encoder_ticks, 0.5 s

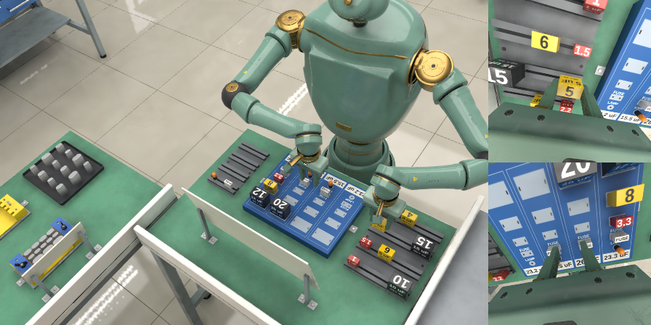R joints 88 10 -89 99 115 -110 127, 421 18 99, 0 0 -100, -5 -100 0, 40. L joints 64 56 -62 114 112 -118 89, 440 272 78, -1 0 -100, -6 -100 0, 41. Torso joints 292. Base. Camera 1229 506 1333, -47 -44 -76, -57 81 -12
3045,2166,1037,3169,3353,791,3490,40,2775,2681,1340,3348,3318,708,3065,41,292,0,0,2048

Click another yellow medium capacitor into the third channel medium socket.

3006,2412,1088,3230,3337,791,3300,26,2865,2453,1246,3275,3331,650,3256,31,292,0,0,2048
